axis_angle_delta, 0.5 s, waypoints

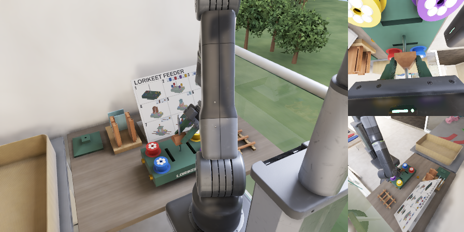R 350 -25 153, 0 73 -69, -100 0 1, 44. Base. Camera -294 258 738, 76 -31 -57, -41 -91 -6

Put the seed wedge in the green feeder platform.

position: 0.0 -0.1 -5.5; rotation: -0.99 0.05 0.16 0.2; gripper: 3.3
base: 0.0 0.0 0.0
